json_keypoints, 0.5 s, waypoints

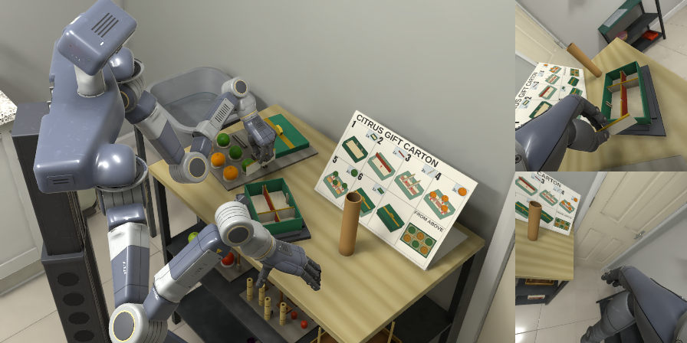R 422 -408 1241, 0 0 -100, 100 0 0, 96, tips 15 -12 123, 21 106 124, 4 106 125, -13 107 122, -28 104 102. L 475 271 1030, 6 0 -100, -59 81 -3, 0, tips 15 -40 124, 24 -53 125, 6 -54 125, -10 -43 56, -22 -41 51. Base. Camera 215 -1300 2335, 12 75 -65, 99 -15 0
{"right": {"points": [422.6, -408.3, 1361.1, 364.3, -408.1, 1241.2, 480.3, -408.1, 1241.0], "thumb": [14.9, -12.0, 123.1], "index": [21.1, 105.6, 124.2], "middle": [3.9, 106.3, 125.3], "ring": [-12.5, 106.7, 121.6], "little": [-28.1, 104.3, 102.2]}, "left": {"points": [468.0, 270.0, 1149.3, 468.9, 278.6, 1029.2, 480.7, 262.5, 1029.8], "thumb": [14.9, -39.8, 124.1], "index": [23.8, -52.6, 125.3], "middle": [6.0, -54.1, 125.1], "ring": [-10.1, -43.0, 55.9], "little": [-21.9, -41.4, 51.1]}, "base": [0.0, 0.0, 0.000]}

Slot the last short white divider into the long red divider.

{"right": {"points": [422.6, -408.5, 1361.0, 364.4, -408.3, 1241.1, 480.4, -408.3, 1240.9]}, "left": {"points": [476.7, 172.6, 1137.4, 484.1, 178.5, 1017.3, 486.7, 158.7, 1018.2], "thumb": [16.7, -50.0, 120.8], "index": [22.1, -46.8, 122.9], "middle": [6.3, -50.1, 122.9], "ring": [-10.4, -42.4, 56.0], "little": [-21.2, -40.6, 52.0]}, "base": [-0.2, 0.0, 0.000]}
